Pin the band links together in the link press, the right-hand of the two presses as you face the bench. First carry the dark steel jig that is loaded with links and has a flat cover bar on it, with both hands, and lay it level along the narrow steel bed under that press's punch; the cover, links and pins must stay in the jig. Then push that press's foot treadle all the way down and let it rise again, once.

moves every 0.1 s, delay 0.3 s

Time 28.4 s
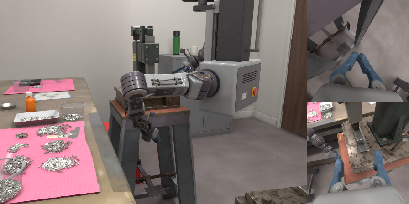C514 R531551596417556492481487597072e601534646 L508629545540574554581498442000e485545473

L501561498497475503500
L501554498498478502500
L501541498499483502500
L501529499499488501500
L500517499500492501500
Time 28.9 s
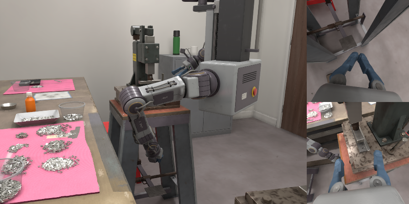C514 R531551596417556492481487597072e601534646 L509654545518577561596499472000e483561481

hold
hold
hold
hold
hold
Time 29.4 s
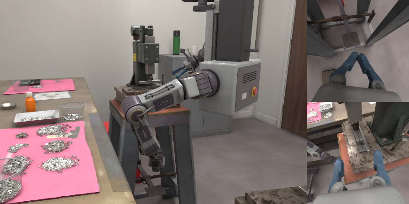C514 R531551596417556492481487597072e601534646 L509661545511577562599500483000e485567483

L501503500e501503497
Re500502499 L501506500e501507497
R501499500e500503498 L500511500e501511498
Re501504498 L500515500e500515499
Re502505497 L499519500e500519499
Re503506496 L500522500e500522499
Re504507495 L500525500e500525500
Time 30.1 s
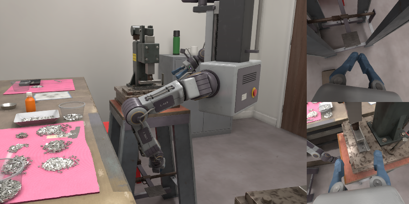C514 R531551596417556492481487597072e601535646 L509663545511577562599500483000e485570483

Re504508495 L500527500e500527500
Re504509494 L500528500e500528500
Re504510494 L500528500e500528500
R499500500e504510494 L500527500e500527499
Re504510494 L500525500e500525499
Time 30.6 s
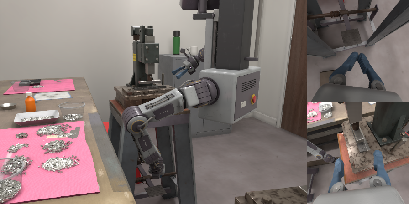C514 R531551596417556492481487597072e602538644 L509672545511577562599500483000e485580483

Re504509494 L500522500e500522499
R500500500e503507495 L500519500e500519500
R500501500e503506496 L500515500e500514500
Re502504498 L500510500e500509500
hold
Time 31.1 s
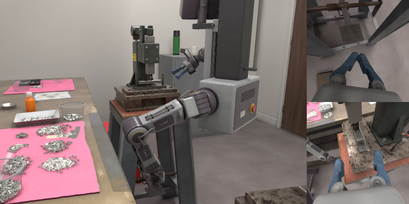C514 R531551596417556491481487597072e604541641 L509682545511577562599500483000e485590482

hold
hold
hold
L499502504498499500500
L499505510497498500500
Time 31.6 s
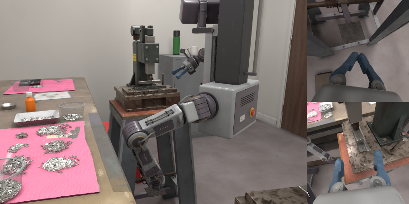C514 R531551596417556491481487597072e604542641 L509686545511577562599500483000e485592483

L497509519495496500500
R500500500 L497513528493493500500
L495517538490490500500
L494520545488488501500
L494521548487488501500
L495521546488489501500
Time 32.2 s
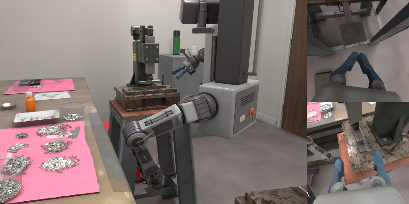C514 R531551596417556491481487597072e604542641 L508688550508581559599499488000e484594491

L496519538490490501500
L497518528492492501500
L498519518494495500500
L498521512496497500500
L499523506
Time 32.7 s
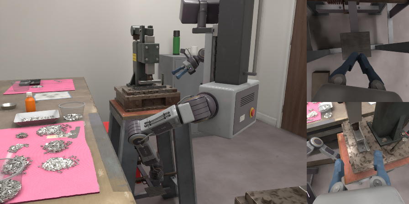C514 R531551596417556492481487597072e604542641 L506697567499589546600499503000e487600510

L500524503
L500523501
L500523499
L500522499
L500523499
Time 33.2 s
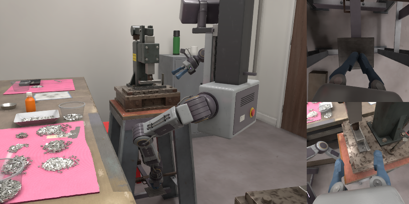C514 R531551596417556492481487597072e604542641 L506705571498591542600499506000e492606516

L500525500
L499524501
L499522501
L499520502
L499517502
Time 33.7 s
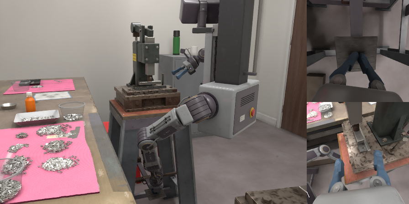C514 R531551595417556491481487597072e604542641 L506713571498591542600499506000e497611518

L499514501
L499512501
L499512501
L499512502
L499513502
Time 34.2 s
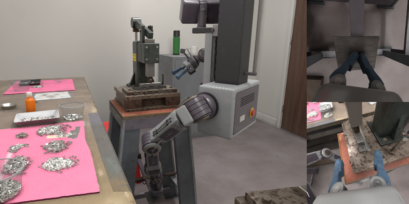C514 R531551595417556491481487597072e604542641 L506718572498591542600500506000e501615519

L500500502500500500500
hold
hold
hold
hold
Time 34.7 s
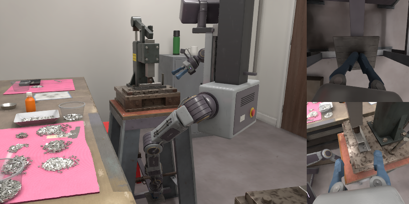C514 R531551595417556491481487597072e604542641 L506718572497591542600500506000e501615519

hold
L500502502
hold
L500501502
L500501502
L501501501
